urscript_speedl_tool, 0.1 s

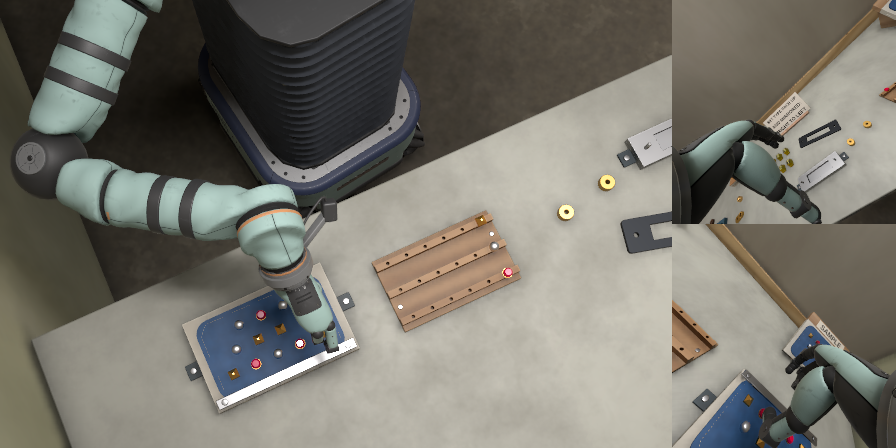R -27 1160 162, 2 100 -5, 40 -5 -91, 34, tips 13 8 95, 13 73 97, 6 37 62. L 424 970 522, 0 100 0, -54 0 84, 81, tips 13 10 103, 18 -89 104, 3 -90 105. Base. Camera 1265, 0 97 25, 100 0 0

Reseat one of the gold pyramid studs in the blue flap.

speedl(in_tool([0.057, -0.168, -0.105, 0.00, 0.00, 0.00]), a=5) # right
rq_move(75) # right
set_thumb([0.008, -0.066, -0.010]) # right
set_index([-0.005, 0.041, -0.015]) # right
set_middle([0.000, 0.000, 0.000]) # right
speedl(in_tool([0.000, 0.000, 0.000, 0.00, 0.00, 0.00]), a=5) # left
rq_move(0) # left
set_thumb([0.000, 0.000, 0.000]) # left
set_index([0.000, 0.000, 0.000]) # left
set_middle([0.000, 0.000, 0.000]) # left
set_base([0.000, 0.000, 0.00])
